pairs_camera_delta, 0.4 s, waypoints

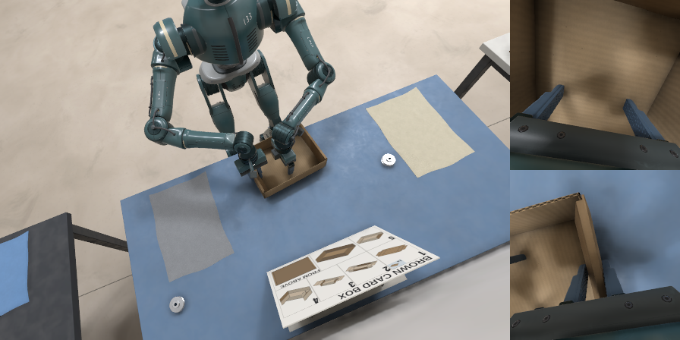R 5 26 1056, 20 57 80, -89 45 -10, 25. L 117 -35 1088, 11 42 90, 45 79 -42, 100. Base. Camera 1776, -11 -42 -90

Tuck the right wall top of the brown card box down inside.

R: position x=+6 y=+17 z=-7 rotation rx=-13.2 ry=+4.7 rz=-0.2 grip=-6 | L: position x=+2 y=+4 z=+12 rotation rx=+0.3 ry=+0.2 rz=+0.2 grip=+1 | base forward=+0 left=+0 turn_left=+0.0
